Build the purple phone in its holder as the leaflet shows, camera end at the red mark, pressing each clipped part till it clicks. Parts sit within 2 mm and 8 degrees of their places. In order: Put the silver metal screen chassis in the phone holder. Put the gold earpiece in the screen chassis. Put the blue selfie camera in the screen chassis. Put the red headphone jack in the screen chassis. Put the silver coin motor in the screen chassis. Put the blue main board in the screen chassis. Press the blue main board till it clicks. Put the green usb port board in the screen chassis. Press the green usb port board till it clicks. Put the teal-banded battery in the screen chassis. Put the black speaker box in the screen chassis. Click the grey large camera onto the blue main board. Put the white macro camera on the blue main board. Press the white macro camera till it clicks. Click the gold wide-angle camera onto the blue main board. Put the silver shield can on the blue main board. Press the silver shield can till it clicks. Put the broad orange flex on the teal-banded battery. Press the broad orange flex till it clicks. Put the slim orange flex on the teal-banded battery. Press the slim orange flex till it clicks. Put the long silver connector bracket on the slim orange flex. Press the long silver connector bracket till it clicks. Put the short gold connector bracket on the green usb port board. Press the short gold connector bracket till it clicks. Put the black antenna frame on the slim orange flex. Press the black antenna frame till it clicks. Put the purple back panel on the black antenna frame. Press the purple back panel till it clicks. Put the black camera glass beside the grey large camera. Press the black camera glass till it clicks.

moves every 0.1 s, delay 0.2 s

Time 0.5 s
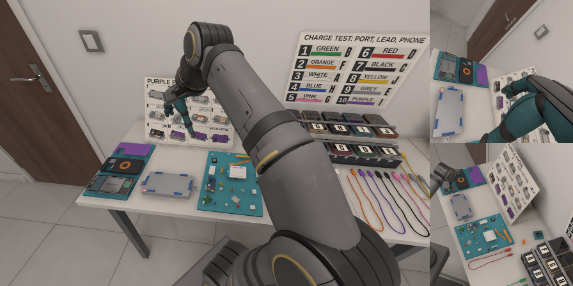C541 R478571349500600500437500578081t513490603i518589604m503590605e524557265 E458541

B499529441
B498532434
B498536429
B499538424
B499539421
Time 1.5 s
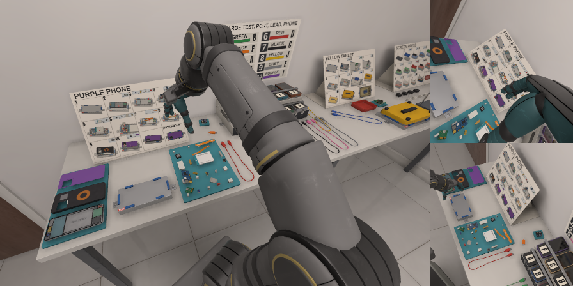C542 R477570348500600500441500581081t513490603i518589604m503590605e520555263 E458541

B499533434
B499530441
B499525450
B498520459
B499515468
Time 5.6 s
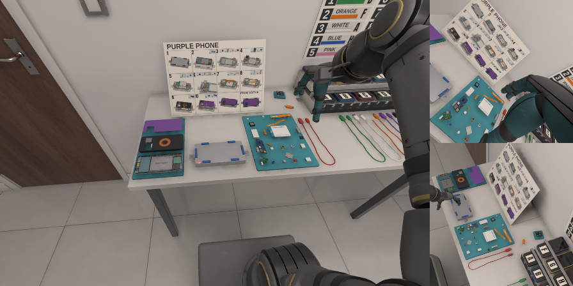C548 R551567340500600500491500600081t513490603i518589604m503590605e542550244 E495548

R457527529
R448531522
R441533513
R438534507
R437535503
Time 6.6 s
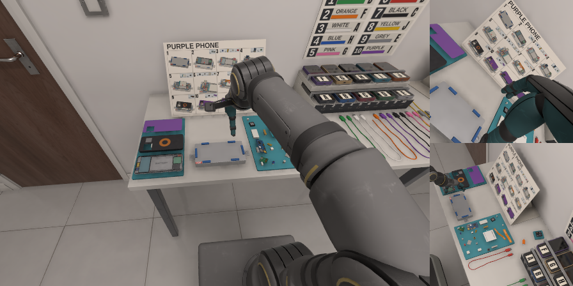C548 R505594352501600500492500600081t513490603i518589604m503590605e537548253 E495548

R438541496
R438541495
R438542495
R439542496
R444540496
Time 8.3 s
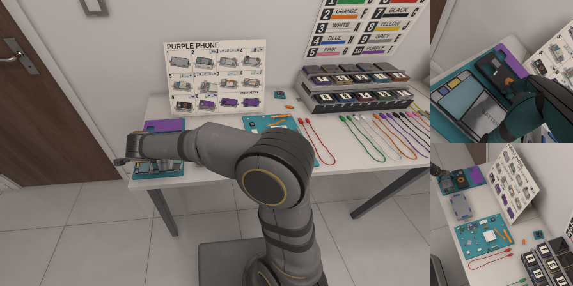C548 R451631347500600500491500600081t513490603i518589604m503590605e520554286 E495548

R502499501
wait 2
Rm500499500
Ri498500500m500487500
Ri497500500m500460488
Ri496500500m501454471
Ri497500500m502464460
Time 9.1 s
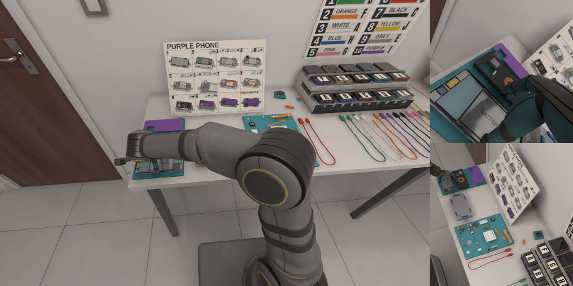C548 R451631347500600500491500600079t513490603i516589604m503573604e520554286 E495548

Rm502484469
Ri499500500
hold
hold
R500502500t500502501i500497501m500500499
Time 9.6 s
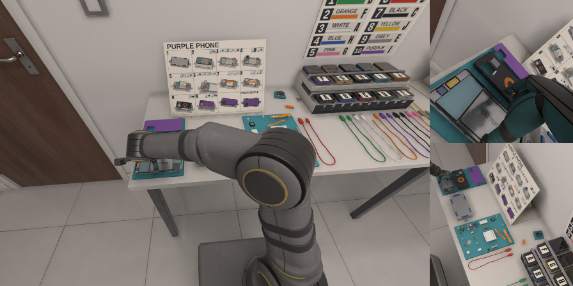C548 R451631347500600500491500600061t513490603i513589604m505536563e520554286 E495548

R499504500t500507502i500493502m500500498
R498507499t500502501i500498501m500500499
R498509499t500499500i500502500
R499508499m500500501
R500507500
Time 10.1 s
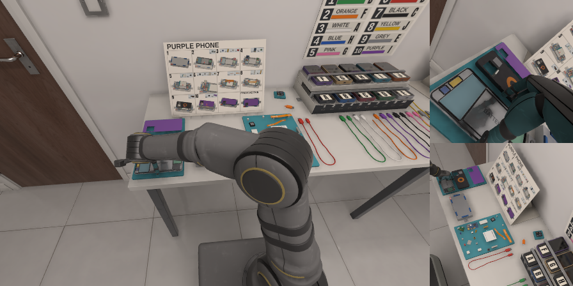C548 R450633347500600500491500600056t513493604i513586605m505536562e519554287 E495548

hold
R501502500
hold
hold
hold
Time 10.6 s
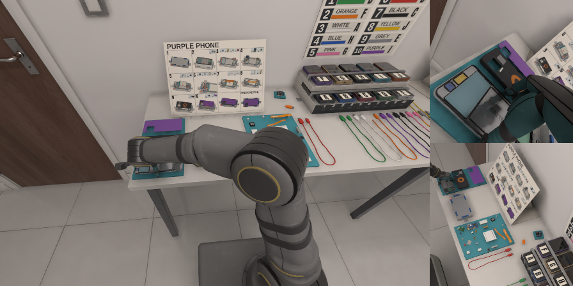C548 R450635347500600500491500600058t513491604i513586605m505536562e518555288 E495548

Rt500508501i500495500
Ri500495500
Ri500497500
Rt500503501i500501500
Rt500508502i500497501m500500498
Rt500511502i500493501m500500497
hold
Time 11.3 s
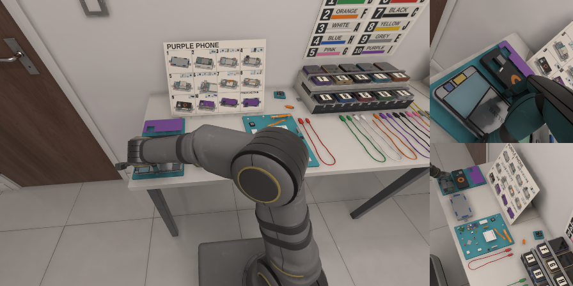C548 R450635347500600500491500600051t513495605i513582606m505536562e518555288 E495548

Rt500509501m500500497
Ri500492501m500500497
hold
Rm500500497
hold
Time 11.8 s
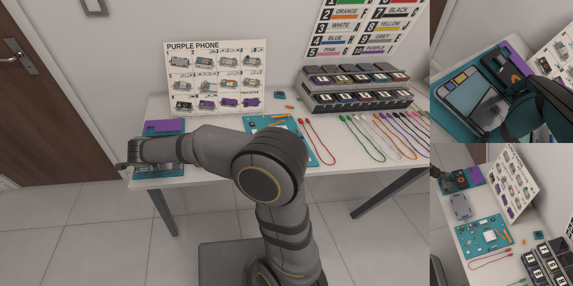C548 R450635347500600500491500600049t513497605i513581606m505537557e518555288 E495548

R501497501
R501494501i500492502m500500498
R506491502
R516490504
R530489507m500501499
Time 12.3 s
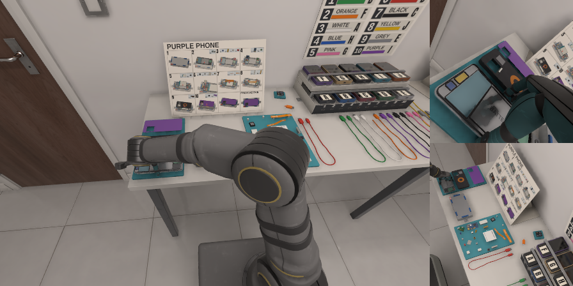C548 R451633347500600500491500600049t513497605i513582606m505537554e519554287 E495548

R544488510499500500500
R555487513
R564489515
R568492517
R570496517
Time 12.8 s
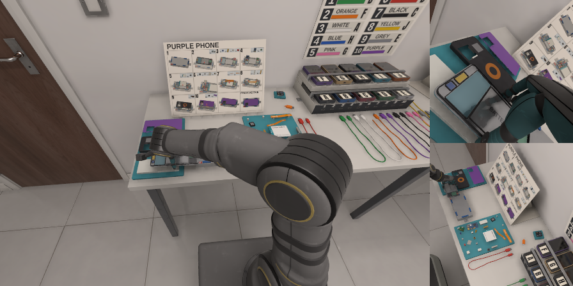C548 R470629352500600499491500600050t513497605i513581606m505537553e528549277 E495548

R566500516
R559503514
R548504512
R538505510
R525505507
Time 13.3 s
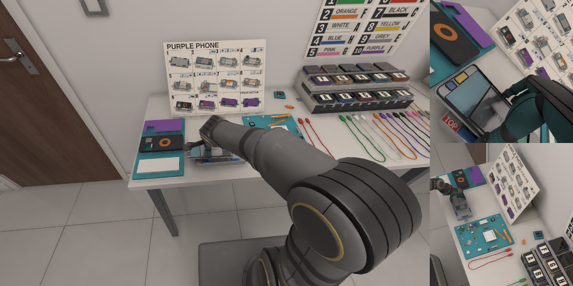C548 R498629358500600499491501600050t513497605i513581606m505538553e533547269 E495548

R513506503
hold
R501502500
hold
hold
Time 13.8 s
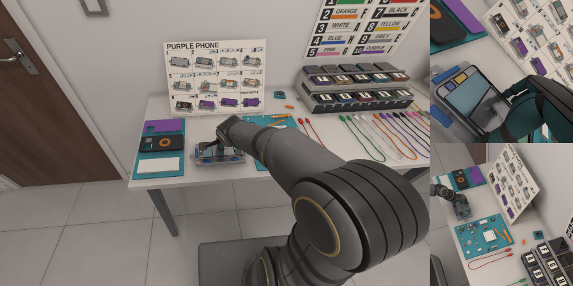C548 R504631360500600499491501600050t513497605i513581606m505538553e533547269 E495548

hold
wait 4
R498500499501500499500
R496501498503500498500
R496501498
R498501499
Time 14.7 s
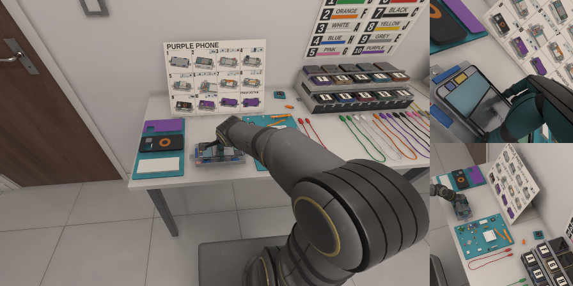C548 R504631360501600500491500600050t513497605i513581606m505538553e533547269 E495548

R500501500501500500500
hold
hold
hold
Rt500506501i500494501
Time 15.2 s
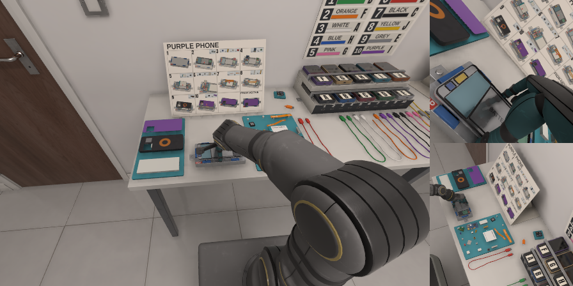C548 R503631359502600503491497600050t513497605i513581606m505538553e533547268 E495548

Rt500502500i500498500
Rt500499500i500501500
Ri500502499
Rt500500501i500503499
Rt500499500i500504499
Rt500498500
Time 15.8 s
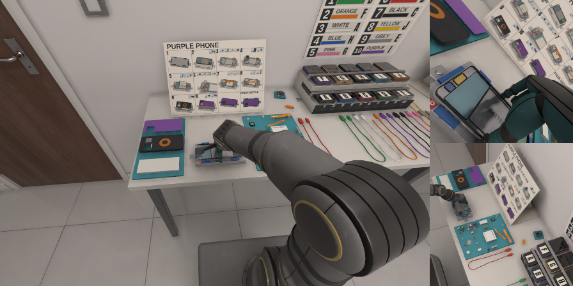C548 R503631359502600503491497600052t513494604i513581606m505538553e533547268 E495548

Ri500505499
Ri500501500
Rt500498499
hold
Rt501499500
hold
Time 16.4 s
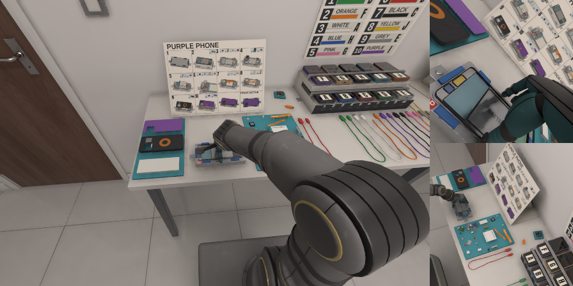C548 R503631359502600503491497600056t513492604i513584605m505538553e533547268 E495548

hold
Rt500501500
hold
hold
Rt499501500
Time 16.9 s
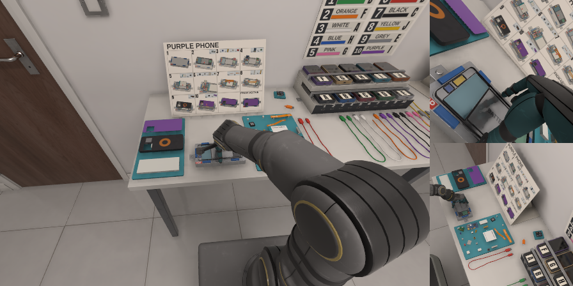C548 R503631359502600503491497600056t513492604i513584605m505538553e533547268 E495548

Rt500501500
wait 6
R501499500
R501497500
R501493500
R500490501t500498500i500502500m500499504
R500490501i500503499m500500505
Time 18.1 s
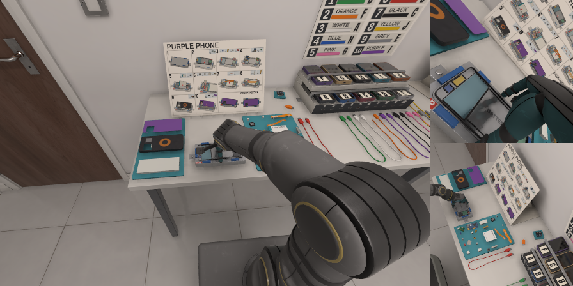C548 R503630359502600503491497600055t513493604i513584605m505538553e533547268 E495548

R500492501t500498500i500503499m500500505
R501495500m500500505
Rm500499504
hold
hold
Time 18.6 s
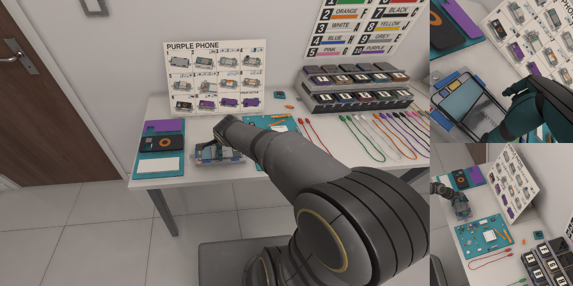C548 R503627359502600503491497600058t513491604i513586605m505537561e533547266 E495548

Rm500500501
hold
Rt500499500i500502499
hold
hold
Ri500503499
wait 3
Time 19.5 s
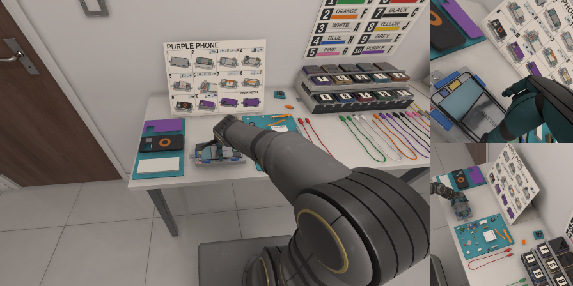C548 R503627359502600503491497600059t513490603i513586605m505536562e533547266 E495548

hold
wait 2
R507498503499497501500t500508501i500496501
R515497505499494502500t500511498i500490497
R525496507498490503500t500514492i500488492
R532496509498487503500t500512487i500490488
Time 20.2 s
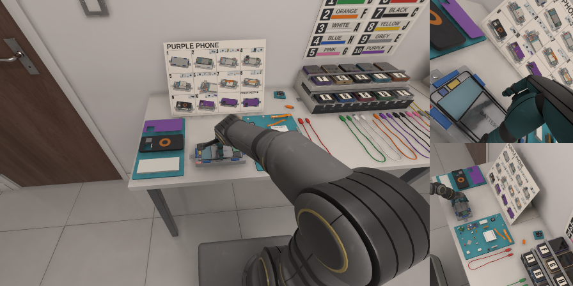C548 R505627360501600502488498599050t513496604i513582606m505536562e534547266 E495548

R539496511498484504500t500510488i500491488
R543497513498481504500t500511493i500490493
R545498514498480504500t500510497i501490497
R545499514498480504500t500505499i501495499
R545502514498480505500t501503500i501495500
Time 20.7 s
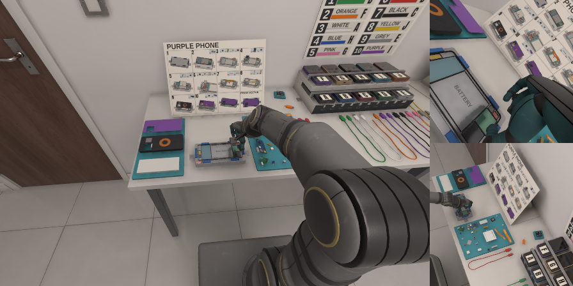C548 R524626365495600497462501592021t513516590i514562591m505536562e536548270 E495548

R545504513497480504500t500501500
R545507514497480504500i500497500
R544508513496481503500t500502500
R540510512496483503500t500500499i500499500
R535509510497485502500t500503499i500496499m500500498
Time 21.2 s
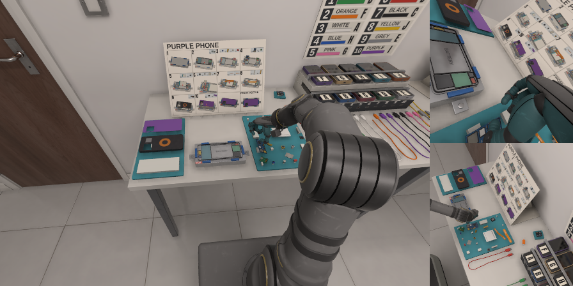C548 R542628370491599490438502578017t514518590i514559591m505536562e540552288 E495548

R527509508498488502500t501500500i500499500m500501500
R520508506498491501500t500502500i500498499
R512509503t500501501i499502501m500500501
R505509501i500502501
R501506500
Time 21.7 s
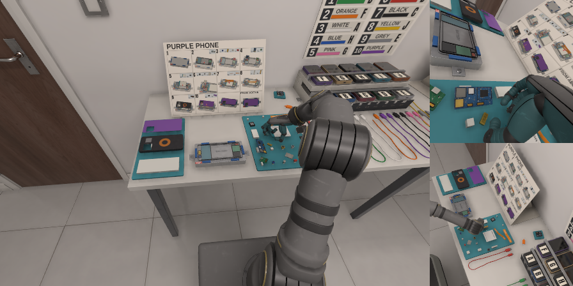C549 R555633372490598485425503566014t514520590i514557591m505537562e548561299 E495548

hold
hold
R500500500
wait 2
R499502499500499500500
R498504498500497500500
R496506496501495500500
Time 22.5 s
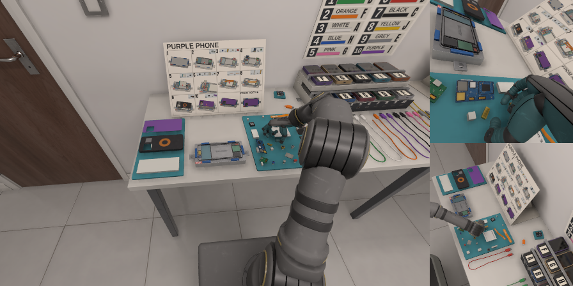C549 R555635372490598485424503565014t514521591i514558592m505536562e548561299 E495548

R495508495501495500500
R495509496501496500500
R496509497500497500500
R498507499
R500505500
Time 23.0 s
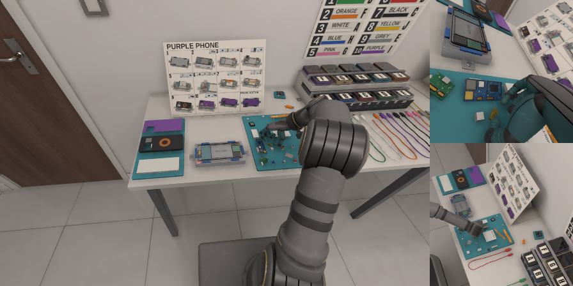C548 R552637371492599485420502560014t514521591i514558592m505536562e547560300 E495548

R500503500
R500502500
R500501500
hold
Rt501505500i501495500
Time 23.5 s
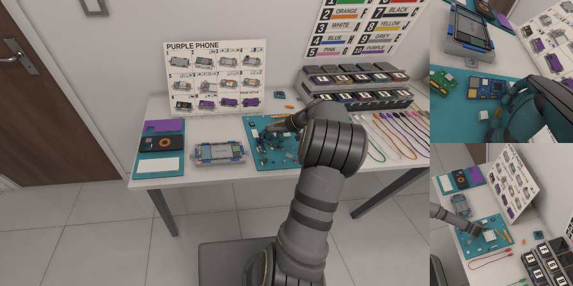C549 R553640370492598485420502560014t514521591i514558592m505536562e548562300 E495548

hold
Ri500495500
Ri500495500
Ri500495500
Rt499498499i500499499
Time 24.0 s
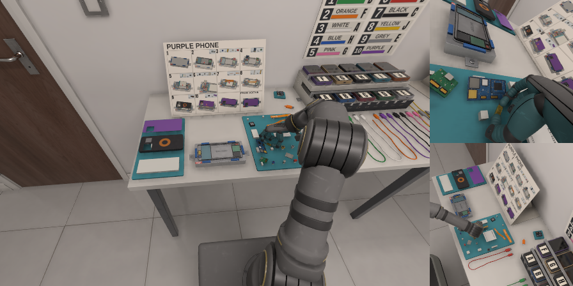C549 R553640370492598485420502560007t515525591i515552592m505536562e548562300 E495548

Rt499500498i500499498m500500498
Rt500502499i501497499m500500497
hold
Rm500500498
Rm500500498
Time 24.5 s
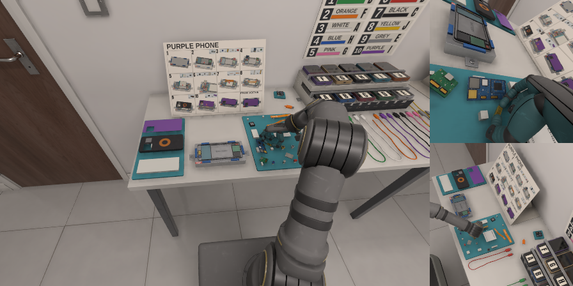C549 R553640370492598485420502560007t514525590i515551592m506536560e548562300 E495548

hold
hold
R500496500
R498492500500501500500
R490489498500504500500
R479489496500508500500
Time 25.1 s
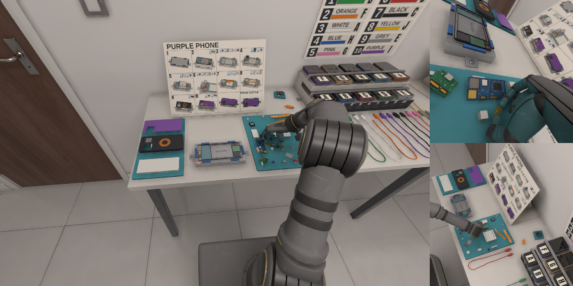C548 R551638371492598485420502560006t514525591i515551592m506536558e547560300 E495548

R464488493500514500500
R452488490500519500500
R442488488500523500500
R436489486500526500500
R433491486500527500500
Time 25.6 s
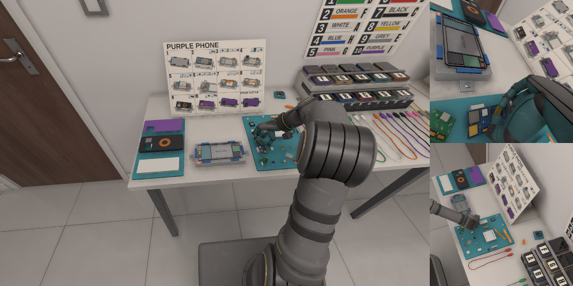C549 R536634367489599487436503577006t514525591i516551592m506536558e541554287 E495548

R433493486500527500500
R437497487500525500500t501503499i500497498
R441499488500524501500
R446501489500522501500
R449502490500520501500
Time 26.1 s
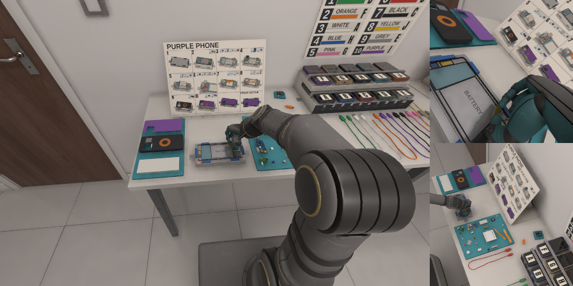C548 R506630362485599492471503596006t515525591i515550592m506536558e534548272 E495548

R455503491500518501500
R464503494501515501500
R476504496501511501500
R487504498
R496504500
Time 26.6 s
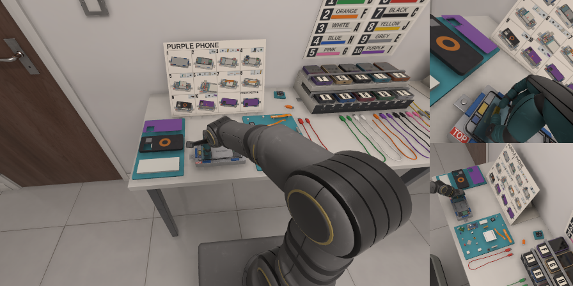C548 R487631358483598496495503600006t515525591i515550592m506536558e531548273 E495548

hold
hold
hold
hold
hold
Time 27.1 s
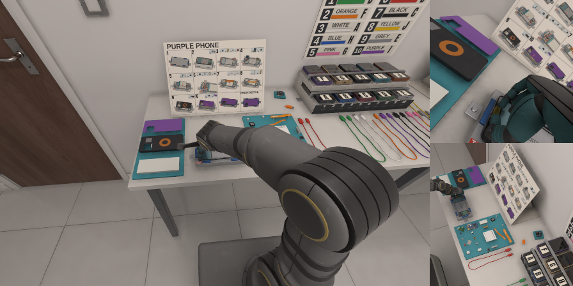C548 R485633358482598497498502600006t515525591i515550592m506536558e531548273 E495548

R501501500500499502500
R502502501500499504500
R502503501500499504500
hold
R501502500
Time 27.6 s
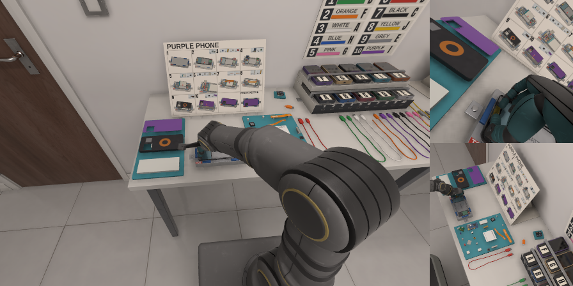C548 R486633358479598497497502600006t515525591i515550591m506536558e531548273 E495548

R501502500
hold
hold
hold
R500501501t499502499i500498499
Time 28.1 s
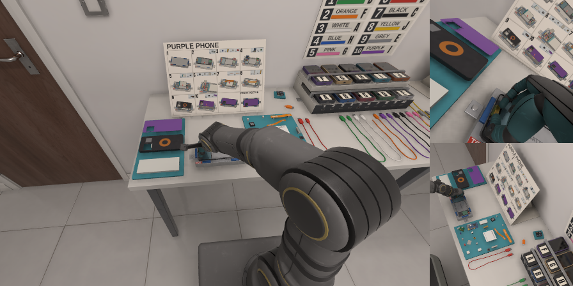C548 R486634358478598497497502600006t515525591i515551591m506536558e531548273 E495548

Rt500501500i500499500
Rt500499500i500501500
Rt500498500
Rt500497500i500503500
R500501500t500497500i500503500
Rt499496500i499505500
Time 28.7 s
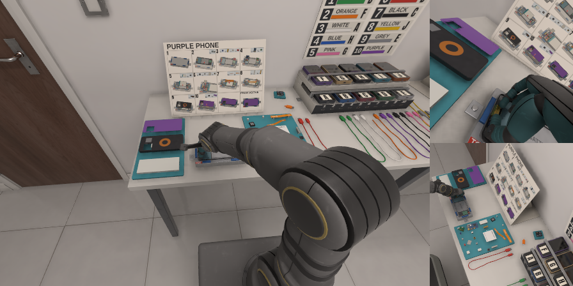C548 R485634358478598497497502600009t515522590i515552591m506536558e531548274 E495548

Rt499499500i499505500m500500502
Rm500500503
hold
hold
R501498501
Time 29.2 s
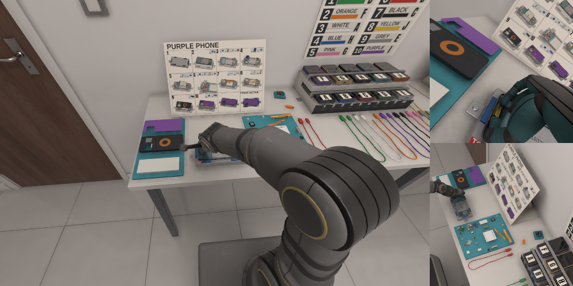C548 R485634358478598497497502600014t514521590i514558591m506536561e531548274 E495548

R501496501
R503493501
R504490500m500500501
R506490500
R507491500m500500501
hold
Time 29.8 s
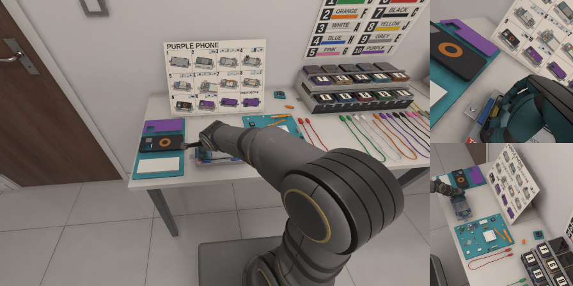C548 R487631358478598497497502600014t514521590i514558591m506536561e532548272 E495548

R503498501m500500501
hold
hold
hold
R499500499
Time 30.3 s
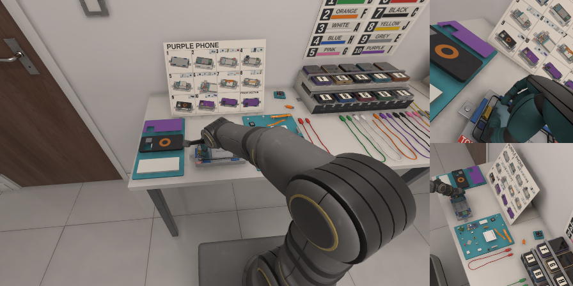C548 R488630358478598497497502600014t514521590i514558591m505536562e532548271 E495548

R497501497500500499500
R494503494500500497500
R492504492499499496500
R492504491499499496500
R492503492499499496500
R494503493500500497500
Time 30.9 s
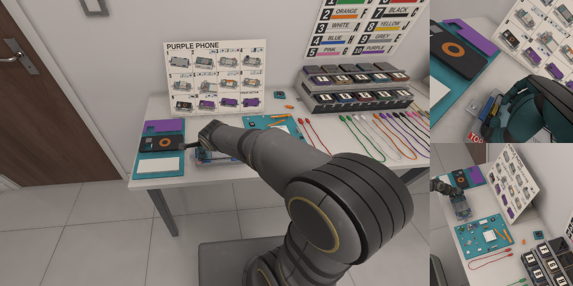C548 R485631355483598496496503600014t514521590i514558591m505536562e532548271 E495548

R495503495500500498500
R498503497
R499503499
R500503500
R501502501
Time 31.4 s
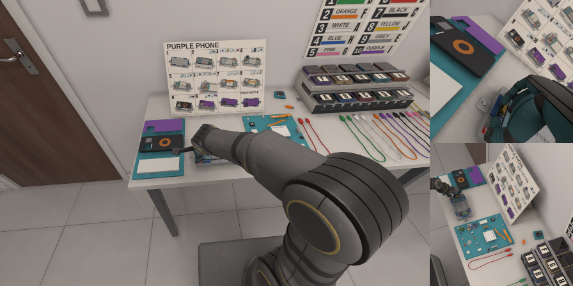C548 R483633353485599496496503600014t514521590i514558591m505536562e531548271 E495548

R502501501
R503500501
R504500501
R504500501
hold
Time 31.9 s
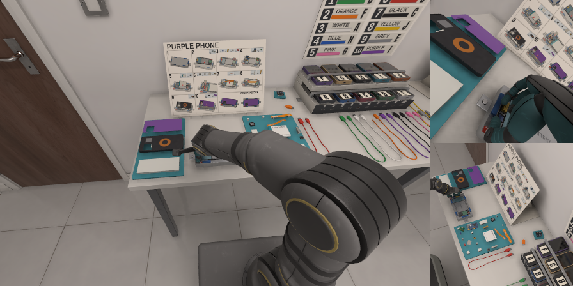C548 R484633353485599496496503600014t514521590i514558591m505536562e531548271 E495548

R503500501
hold
hold
R501500500
R500500500
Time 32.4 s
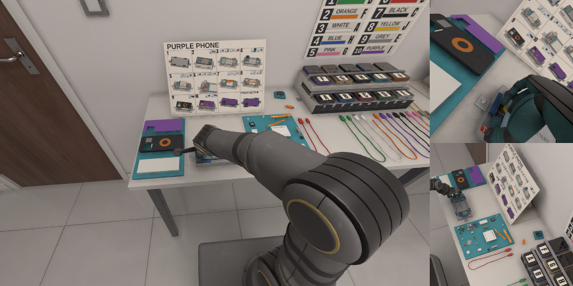C548 R484633353485599496496503600013t514521590i515557591m505536562e531548271 E495548

R500499500i499501501
R501496501
R505493506
R510492511
R511493513
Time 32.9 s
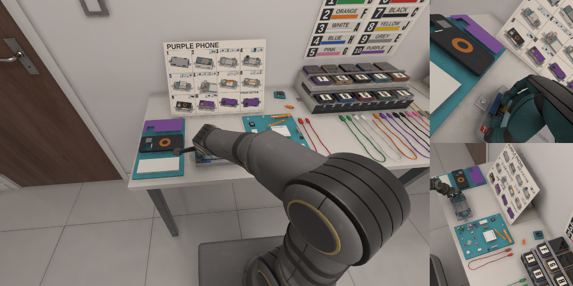C548 R485631354485599496496503600014t514521590i514558592m505536562e532548271 E495548

R510495511
R506497507
hold
R501499501
hold
